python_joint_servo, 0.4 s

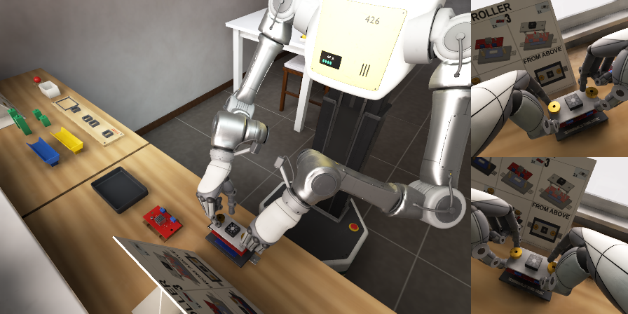R joints 24 13 -34 111 11 -81 54, 613 -35 78, 0 34 -94, 100 0 0, 19, tips 15 28 134, 16 78 136, 7 47 80, -11 44 71. L joints 26 23 -40 113 15 -78 63, 614 55 75, 0 -34 -94, -100 0 0, 19, tips 15 -27 134, 16 -78 135, 7 -47 80, -11 -43 72. Torso joints 757. Base. Camera 924 274 690, -55 -49 -68, -66 75 0
right.servo_j([0.412, 0.233, -0.594, 1.937, 0.187, -1.418, 0.943])
right.gripper.move(0.019)
right.move_thumb(0.015, 0.028, 0.134)
right.move_index(0.016, 0.078, 0.136)
right.move_middle(0.007, 0.047, 0.080)
right.move_ring(-0.011, 0.044, 0.071)
left.servo_j([0.462, 0.402, -0.702, 1.965, 0.269, -1.353, 1.097])
left.gripper.move(0.019)
left.move_thumb(0.015, -0.027, 0.134)
left.move_index(0.016, -0.078, 0.135)
left.move_middle(0.007, -0.047, 0.080)
left.move_ring(-0.011, -0.043, 0.072)
torso.move(0.757)
base.move(0.000, 0.000, 0.000)

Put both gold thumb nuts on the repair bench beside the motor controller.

right.servo_j([0.425, 0.249, -0.573, 1.911, 0.218, -1.398, 0.924])
right.gripper.move(0.018)
right.move_thumb(0.015, 0.027, 0.134)
right.move_index(0.016, 0.074, 0.135)
right.move_ring(-0.011, 0.043, 0.071)
left.servo_j([0.491, 0.379, -0.706, 1.920, 0.272, -1.345, 1.096])
left.gripper.move(0.016)
left.move_thumb(0.014, -0.028, 0.134)
left.move_index(0.016, -0.073, 0.135)
left.move_middle(0.007, -0.047, 0.081)
left.move_ring(-0.010, -0.043, 0.071)
base.move(0.000, 0.001, 0.001)
